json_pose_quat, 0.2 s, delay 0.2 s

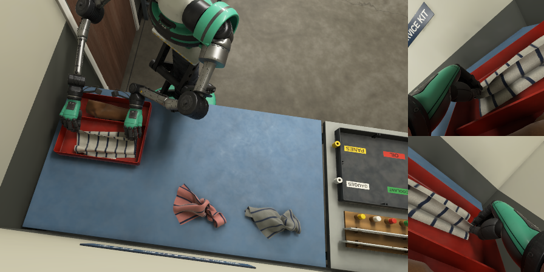R 630 -71 872, 42 28 -87, 71 50 50, 0, tips 17 40 125, 19 52 126, 4 48 125, -13 47 122, -28 49 109. L 489 130 865, 42 29 -86, -70 -50 -51, 0, tips 15 -44 125, 23 -50 125, 4 -51 128, -12 -47 121, -27 -49 109. Base. Camera 655 624 2083, -31 -19 -93, -66 75 7
{"right": {"position": [0.630, -0.071, 0.872], "rotation": [0.125, 0.447, 0.856, 0.228], "gripper": 0.000, "thumb": [0.017, 0.040, 0.125], "index": [0.019, 0.052, 0.126], "middle": [0.004, 0.048, 0.125], "ring": [-0.013, 0.047, 0.122], "little": [-0.028, 0.049, 0.109]}, "left": {"position": [0.489, 0.130, 0.865], "rotation": [0.234, -0.857, 0.442, -0.125], "gripper": 0.000, "thumb": [0.015, -0.044, 0.125], "index": [0.023, -0.050, 0.125], "middle": [0.004, -0.051, 0.128], "ring": [-0.012, -0.047, 0.121], "little": [-0.027, -0.049, 0.109]}, "base": [0.000, 0.000, 0.000]}

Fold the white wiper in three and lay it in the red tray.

{"right": {"position": [0.627, -0.074, 0.869], "thumb": [0.018, 0.062, 0.116], "index": [0.019, 0.038, 0.120], "middle": [0.005, 0.043, 0.122]}, "left": {"position": [0.485, 0.127, 0.863], "rotation": [0.234, -0.856, 0.444, -0.125], "thumb": [0.018, -0.065, 0.116], "index": [0.020, -0.041, 0.121], "middle": [0.005, -0.041, 0.123]}}
